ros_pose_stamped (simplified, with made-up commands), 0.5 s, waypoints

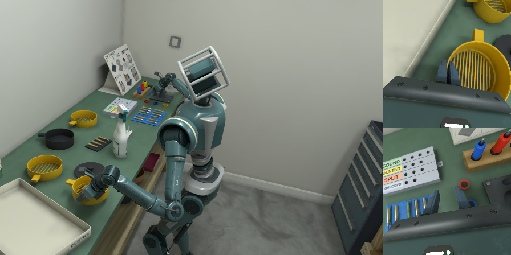R 589 -541 101, 66 9 -74, 15 -99 1, 37. L 307 546 58, 63 6 -78, 9 -100 0, 5. Base. Camera -386 1385 988, 27 -85 -46, -91 -38 15
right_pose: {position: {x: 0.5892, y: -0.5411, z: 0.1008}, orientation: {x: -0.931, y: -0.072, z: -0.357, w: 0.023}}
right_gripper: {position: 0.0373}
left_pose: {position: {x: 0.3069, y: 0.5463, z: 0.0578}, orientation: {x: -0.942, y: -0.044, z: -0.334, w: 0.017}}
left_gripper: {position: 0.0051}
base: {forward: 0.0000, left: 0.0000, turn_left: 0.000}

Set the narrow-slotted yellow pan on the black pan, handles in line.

right_pose: {position: {x: 0.5905, y: -0.5413, z: 0.0997}, orientation: {x: -0.931, y: -0.073, z: -0.357, w: 0.023}}
left_pose: {position: {x: 0.3787, y: 0.5021, z: 0.1375}, orientation: {x: -0.940, y: -0.040, z: -0.339, w: 0.016}}
left_gripper: {position: 0.0003}
base: {forward: -0.0006, left: -0.0003, turn_left: 0.000}
